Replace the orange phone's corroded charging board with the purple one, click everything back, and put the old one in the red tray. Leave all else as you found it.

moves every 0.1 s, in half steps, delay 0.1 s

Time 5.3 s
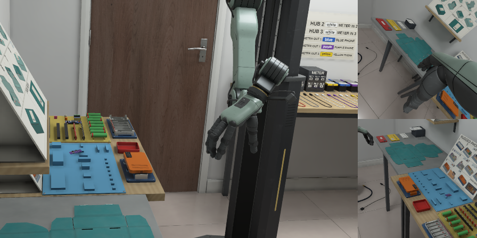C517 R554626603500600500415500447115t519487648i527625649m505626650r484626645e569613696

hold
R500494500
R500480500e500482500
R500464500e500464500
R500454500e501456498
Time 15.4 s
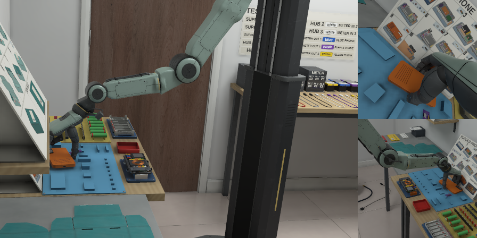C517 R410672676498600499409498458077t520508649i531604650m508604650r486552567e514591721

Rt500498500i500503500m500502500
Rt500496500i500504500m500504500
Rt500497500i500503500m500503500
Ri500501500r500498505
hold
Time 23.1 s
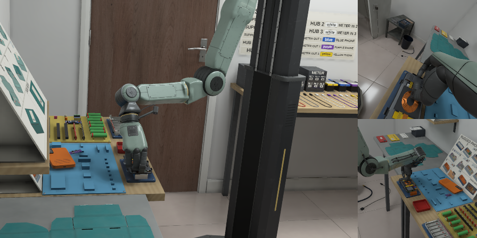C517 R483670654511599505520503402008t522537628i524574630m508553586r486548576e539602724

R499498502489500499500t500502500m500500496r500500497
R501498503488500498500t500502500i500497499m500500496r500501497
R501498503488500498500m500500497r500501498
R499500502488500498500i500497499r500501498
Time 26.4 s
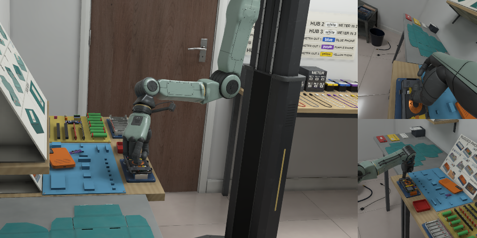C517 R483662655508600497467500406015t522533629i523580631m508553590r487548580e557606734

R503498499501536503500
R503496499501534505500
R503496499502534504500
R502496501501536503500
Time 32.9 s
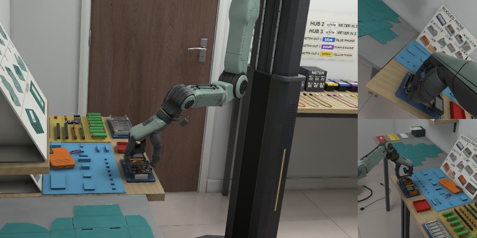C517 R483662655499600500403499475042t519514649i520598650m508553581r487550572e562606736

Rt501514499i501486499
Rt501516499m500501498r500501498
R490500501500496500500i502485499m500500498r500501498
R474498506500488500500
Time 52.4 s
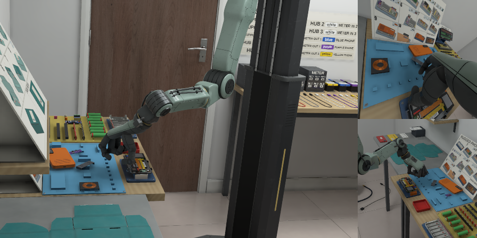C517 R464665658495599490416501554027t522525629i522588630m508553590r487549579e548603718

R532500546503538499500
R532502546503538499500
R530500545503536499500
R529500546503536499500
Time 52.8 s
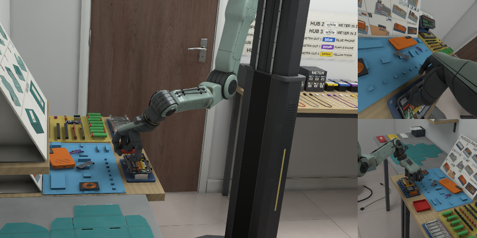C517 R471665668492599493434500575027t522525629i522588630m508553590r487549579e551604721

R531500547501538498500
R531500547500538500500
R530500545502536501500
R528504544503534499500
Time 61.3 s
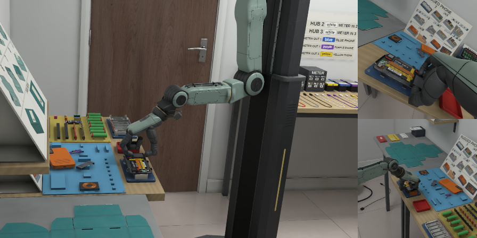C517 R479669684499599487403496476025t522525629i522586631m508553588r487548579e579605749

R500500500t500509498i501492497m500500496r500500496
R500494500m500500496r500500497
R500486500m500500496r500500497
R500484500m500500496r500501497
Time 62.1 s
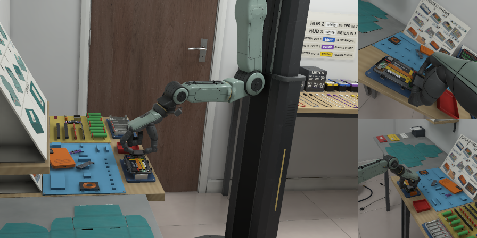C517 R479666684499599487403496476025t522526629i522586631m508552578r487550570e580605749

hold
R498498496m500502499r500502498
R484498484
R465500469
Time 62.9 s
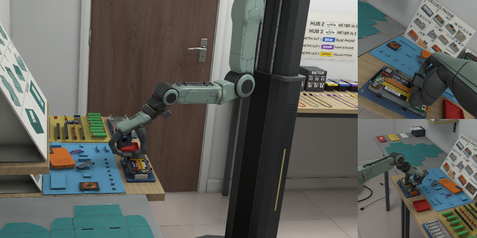C517 R465666671499599487403496476026t522526629i522586631m508554576r487552567e562606738

R424498431500498500500
R422498430
R424504431
R430514437
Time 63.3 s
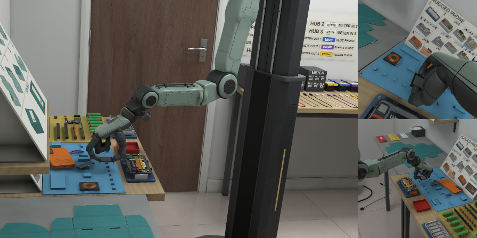C517 R449666655500599488403497475026t522526629i522586631m508554576r487552567e544603724

R450530455
R473542475
R492540491
R498526499t501507498i501494498
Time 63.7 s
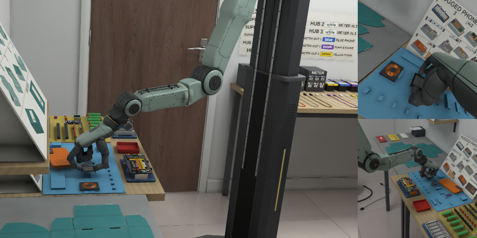C517 R439673647500599488403497475026t522526629i522586631m508554576r487552567e534599716

R503514502t500502499i500498499
R502504501t500499500i500501500
hold
Rt500498500i500501500
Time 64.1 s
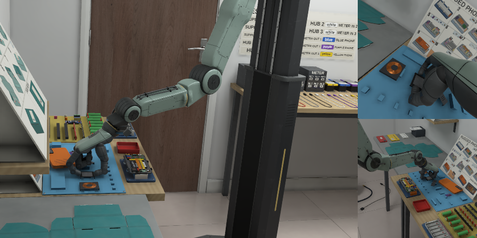C517 R439676647499599487403496475026t522525629i522586631m508554576r487552567e534599716

Rt499497500i499504500m500499504r500498504
Rt500498500m500498508r500498506
Ri500502500m500498509r500499506
Rm500500507r500499507
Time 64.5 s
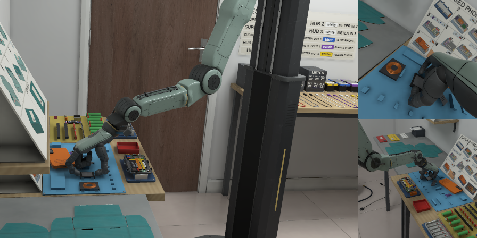C517 R439676647499599487403496475030t522523629i522590631m508552582r487550572e534599716

Rm500500505r500499506
Rm500500504r500499505
hold
hold
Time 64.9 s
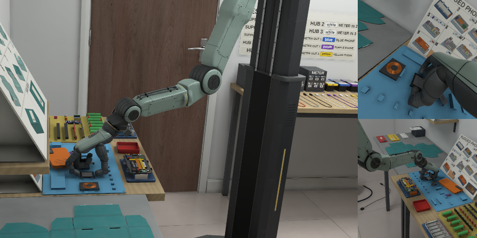C517 R439676647499599487403496475030t522522629i522590631m508552589r487549579e534599716

R506476501
R517456503500502500500t500501500i500498500
R551458508501504498500t500505500i500495500
R585470512501506494500t500508500i501492500
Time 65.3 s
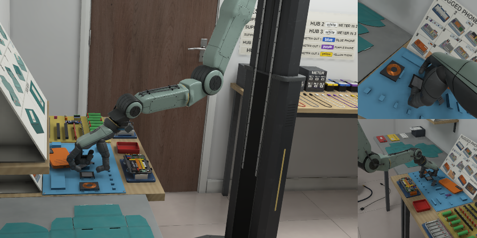C517 R442670647499599487403496476029t522523629i522589631m508552590r487549580e540601719

R602486514501506494500t500510500
R607496515501506494500t500508500i501495500
R604502515502506492500t500500499i501495500
R596502513502506492500t500499499i500496500
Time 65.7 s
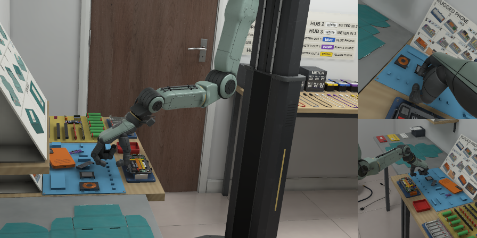C517 R465667651502599488402500481014t522534629i523581631m508552590r487549580e555605729

R573504509501504494500t500500499
R547506506500504496500t500503500
R521506503500502496500t500501500i500498499
R506502501t500504499i501494498m500500497r500500497
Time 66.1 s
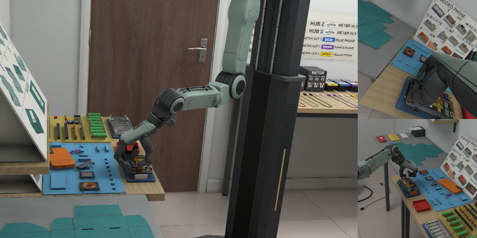C517 R479667653505599489401503485012t522534629i523578631m508552590r487549580e560606734

Rt500500499i500499500m499500500r500499500
Rt500501501i500502501r500500501
R500502500t500500501r500500502
R500506500
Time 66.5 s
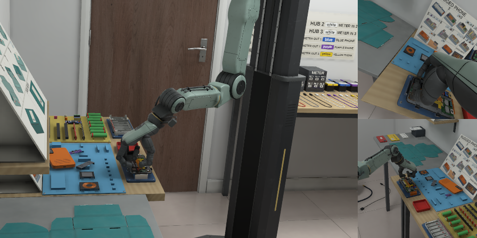C517 R479668653506599489401504484010t522535629i524576630m508552589r487548579e560606734

R501512498
R501514498
R500512500
hold
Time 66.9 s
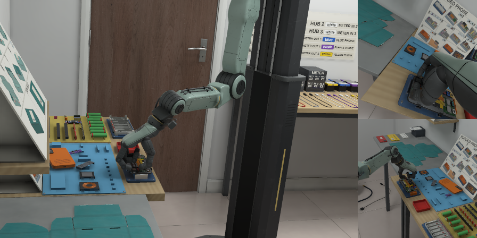C517 R479670653506599489401504484010t522536629i524577631m507552589r487549580e560606734

Rt500499500
Rt500501500i500498500
Rt500505500i500495500
Rt500504501i500495500
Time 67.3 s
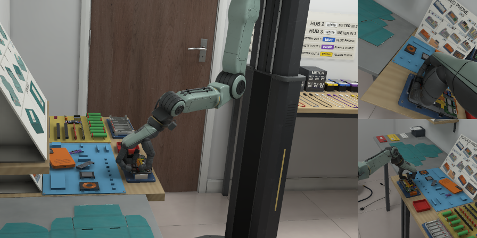C517 R479670653506599489401504484009t522537628i524576631m507552589r487549580e560606734

Rt500499500i500499499
Rt501503498i501496497m500500499r500500499
Rt501508496i502491495m501500497r500500496
Rt501513494i502486493m501500496
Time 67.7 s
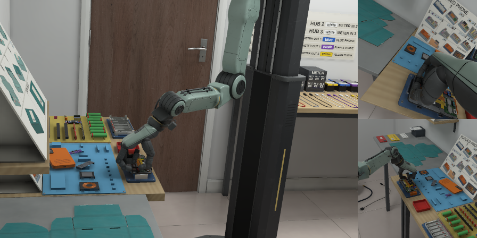C517 R479670653506599489401504484008t522537628i524575630m508552588r487549578e560606734

Rt501514494i502487493m500500496r500500496
Ri503486493m500500496r500500497
R500500500501500503500m500500496r500500497
R500500500499500506500m500500496r500500497
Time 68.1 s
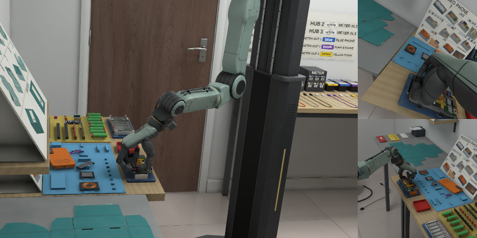C517 R479670653505599489401503484007t523537629i525575630m508552582r487549573e560606734

R503500499498500508500m500500496r500501497
R503500499500500509500
R500500500500500509500m500500497r500501497
R500500500498500508500
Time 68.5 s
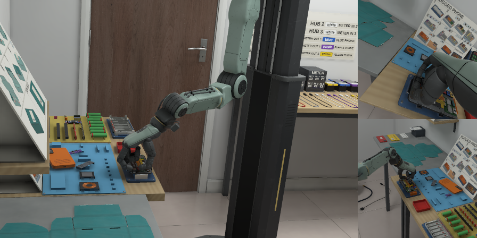C517 R479670653499599488401497484007t523537628i525575631m508552578r487550570e562606736

R501500498498502508500m500501498r500501498
R503500499498502508500
R502500501500500509500m500502499r500502499
R500500500
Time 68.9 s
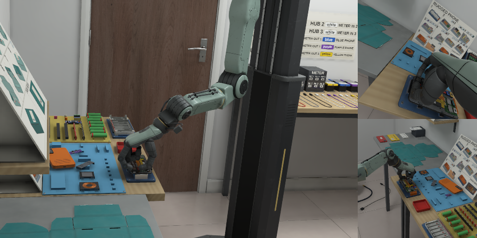C517 R479670653493599487402491485008t523537628i525575631m508554576r487551568e563606738

R500500500501500498500
R498498499500500491500
R498498499502500488500
R498496499502498488500
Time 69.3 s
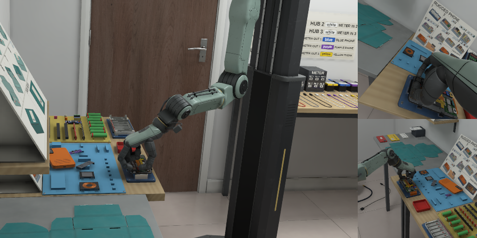C517 R479670653498599488401496485008t523537629i525575631m508554576r487552568e562606736

R498490499
R500484500500500496500
R500488500
hold
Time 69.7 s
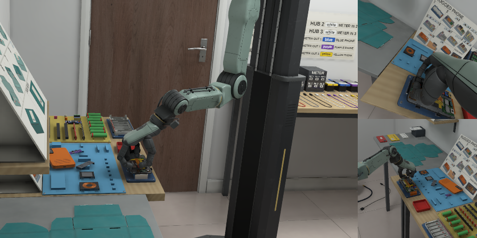C517 R479667653502599488401500485008t523537629i525575631m508554576r487552568e561606735

hold
R500500500
R498498499
R482496495
R462494485
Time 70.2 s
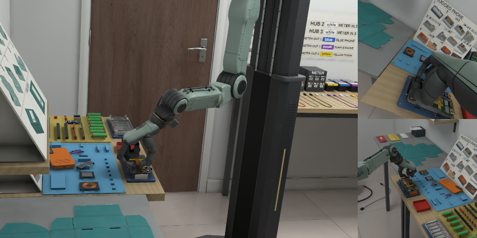C517 R477667652502599488401500484008t523537629i525575631m508554576r487552568e560606734

R436496475
R416500466
R406500463
R406500463
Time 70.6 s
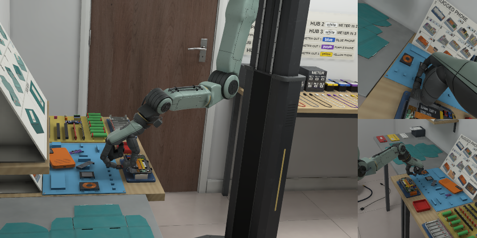C517 R460667645503599488401501484008t523537629i525575631m508554576r487552568e548604722

R410504465
R417514469
R441532478
R468544487t502514493
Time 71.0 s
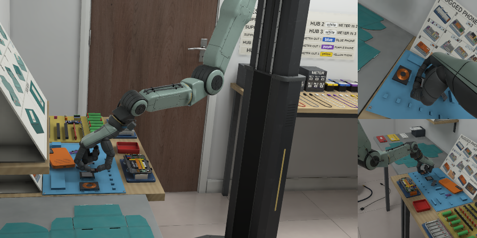C517 R443670638503599489401501484008t523537629i525575631m508554576r487552568e533597711

R489538496
R500522500t501511495i501489495
R503510502t500504499i500496499
R502504501t499500500i500501500
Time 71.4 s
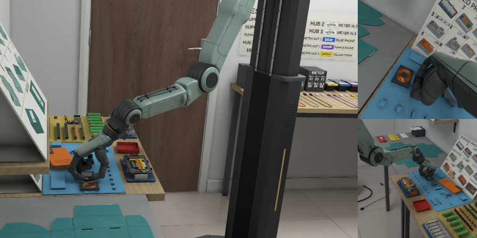C517 R442676638503599488401501484008t523537629i525574631m508554576r487552568e531596709

Rt500499500
Ri500502500
Rt500497500i499503500m500499503r500499502
Rt500498500m500498508r500497507
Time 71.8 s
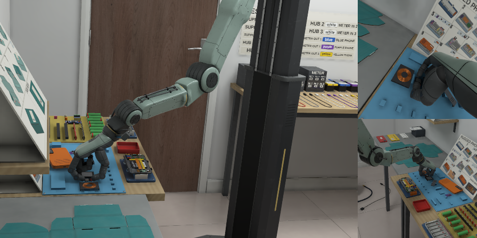C517 R442676638502599488401501485011t523536629i525577631m508554577r487552568e531596709

Rm500498509r500497508
Rm500499508r500498508
Ri499500500m500500505
Rm500500503r500500503
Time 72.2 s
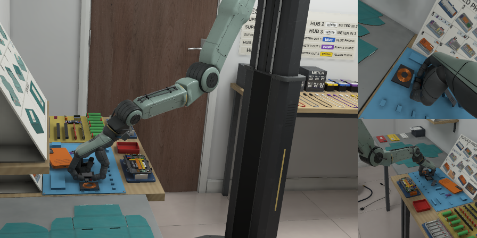C517 R442676638502599488401500485011t523535629i524578631m508552587r487548578e531596709

Rm500500502
Rr500500501
R500496500
R503478499500502500500
R512456502500504500500t500498500i500502500
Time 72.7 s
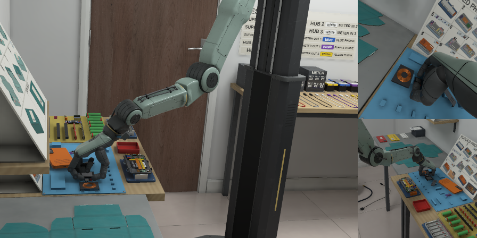C517 R442674638502599488401500485012t523535629i523578631m508552589r487548579e532596709

R539448513503514499500t500495500i500505500
R570456522505524496500t500492501i499508500
R590474528506530494500t499490501i498510500
R600494531507534492500t497489506i498510505
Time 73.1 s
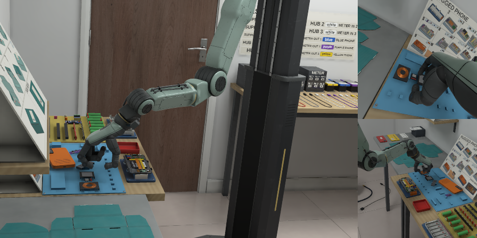C517 R455665642502599490400502501024t522526630i522586631m508552589r487548579e542601715

R602502531508536491500t496493505i498507506
R601504530508536491500t499496503
R596504529507534492500t500498502
R589502530505530491500t501499501
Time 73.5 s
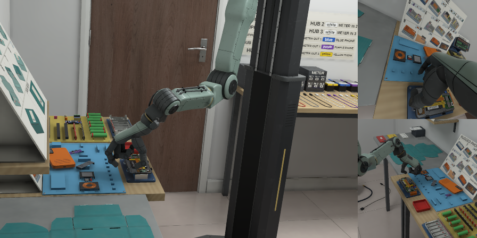C517 R477665649505600493404506528035t520519635i520594637m508552589r487548579e552604721

R570502523504524493500
R547502515503516495500
R523502508503508495500
hold
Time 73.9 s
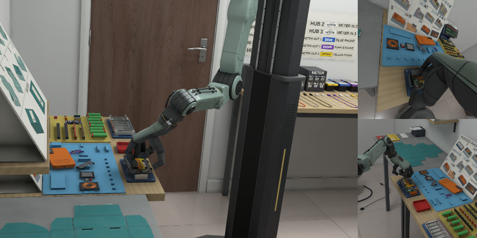C517 R488665653507600493409509540035t521518635i520593637m508552589r487548579e556605723

hold
R500506500
R503510499
R503510499
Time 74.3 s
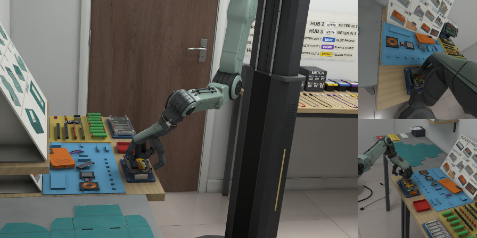C517 R488666653508600494409510540035t521518635i520593637m508552589r487548579e555605723

R500510500
R500506500
R502502501
R506500501501498498500
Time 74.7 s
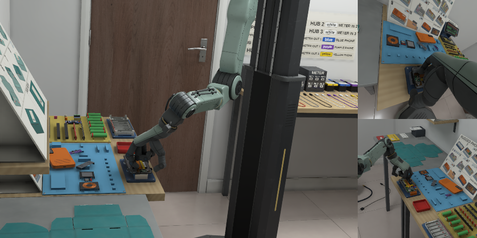C517 R488667653508600494409510540035t521518635i520593637m508552589r487548579e555605723

R506500501499498497500
R502498501497502494500
R496496502493504489500
R496496502490502485500
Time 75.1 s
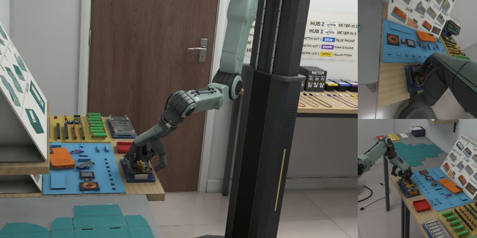C517 R489667653513599491410515540036t521518635i520594637m508552589r487548579e555605723

R496496502490502485500
R495496501491504483500
R495496501491504483500i500501500
R496496502492504486500
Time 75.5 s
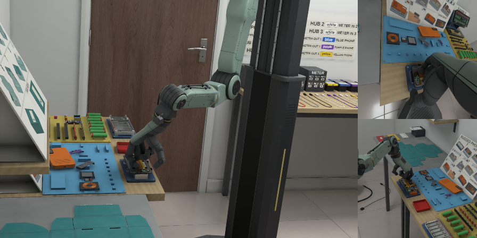C517 R488666653524596484413529541035t521518635i521593637m508552589r487548579e553604723

R496496502493502489500
R500500500498500499500
R501504498504498509500
R503506499508498514500i500501501
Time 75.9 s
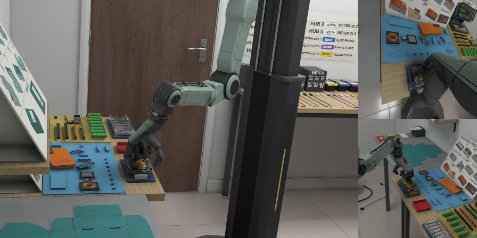C517 R488665653525595483414530541036t521518635i521594636m508552589r487548579e553604724

R502504497509498512500
R501504498507498508500
R498502499503498506500
hold
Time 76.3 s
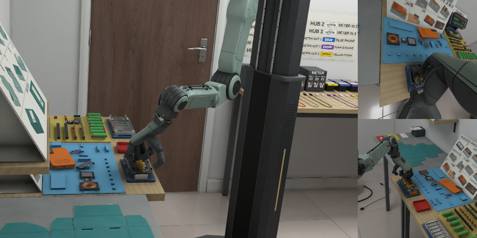C517 R488666653518598488411521541035t521518635i521593637m508552589r487548579e554604723

R498500499501500503500
R498498499502500504500i499501500
R499496497504498505500
R499494497504498505500
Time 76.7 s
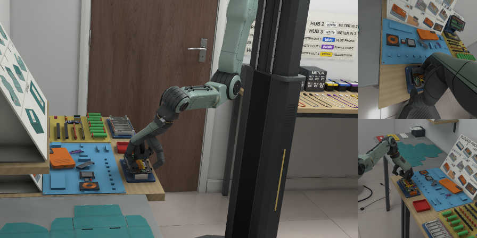C517 R488666653515598490410518540036t521518635i520594637m508552589r487548579e554604723

R500494500503500506500i500499499
R500496500
hold
hold
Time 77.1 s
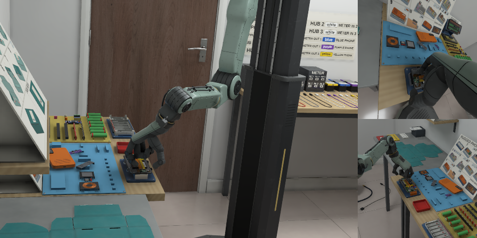C517 R487665653512599491410515541035t521518635i520593636m508552589r487548579e554604723

hold
R498500508499492502500t501504494i501497494
R493500517500486504500t502507493i502493494
R491500525499480506500t502510495i502491496
R488500530497474505500t501510498i502490499
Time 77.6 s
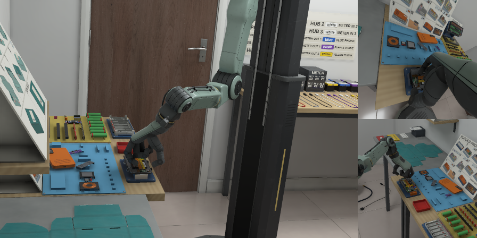C517 R486665655511599492407513534027t522524629i522588631m508552589r487548579e557605727

R487500532497472505500i501490500
R487500532496474507500t500504500i501490500
R488502530496474507500t500504500i500495500
R487502532494472506500t500507500i501495500
